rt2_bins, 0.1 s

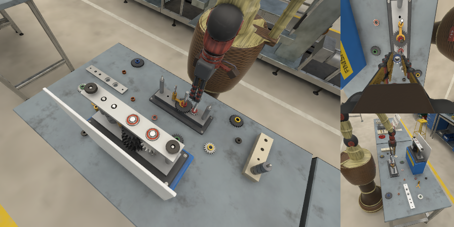R 446 64 205, 0 0 -100, -100 1 0, 25. Base. Camera 839 164 675, -46 -24 -86, -58 81 8

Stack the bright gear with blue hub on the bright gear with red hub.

0 122 130 126 128 128 128 255 128 128 128
